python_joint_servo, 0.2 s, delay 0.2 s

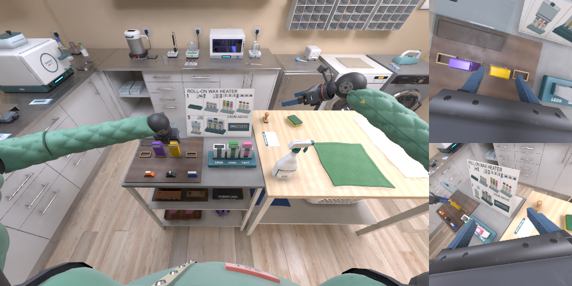R joints 36 63 -30 114 -96 54 -9, 783 -335 1262, 54 59 -60, 71 -71 -6, 110. L joints 62 55 -82 118 -133 74 68, 718 236 1044, 39 0 -92, 1 -100 0, 67. Torso joints 914. Base. Camera 143 -1 1672, 67 1 -74, 2 -100 0
right.servo_j([0.621, 1.093, -0.531, 1.985, -1.684, 0.938, -0.159])
right.gripper.move(0.110)
left.servo_j([1.079, 0.958, -1.438, 2.062, -2.328, 1.292, 1.195])
left.gripper.move(0.067)
torso.move(0.914)
base.move(0.000, 0.000, 0.000)

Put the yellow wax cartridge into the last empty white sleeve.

right.servo_j([0.621, 1.093, -0.531, 1.984, -1.684, 0.938, -0.159])
left.servo_j([1.055, 0.945, -1.451, 2.032, -2.365, 1.261, 1.198])
base.move(0.000, 0.000, -0.001)
